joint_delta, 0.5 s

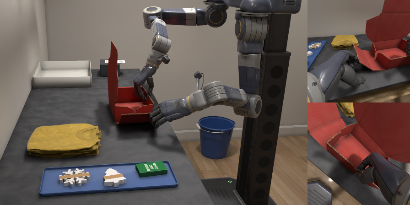R joints 13 85 -106 95 58 -69 81, 441 25 834, -22 -4 -98, 96 18 -22, 0, tips 14 41 123, 16 54 124, 5 53 123, -12 51 121, -27 52 109. L joints 88 6 -44 104 58 -86 -18, 423 288 841, 18 -61 -77, -98 -10 -14, 46, tips 15 -16 124, 21 -78 125, 4 -78 125, -13 -78 121, -27 -80 110. Torso joints 541. Base. Camera 690 1541 1355, -17 -93 -33, -98 17 3

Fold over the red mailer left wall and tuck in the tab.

R499497495496504503498500t504527487i503484493m500494497r500498499l500500500 L433422447662428547409496t500498500i501502500m500502500r500501500l500501500 T498 B500500500
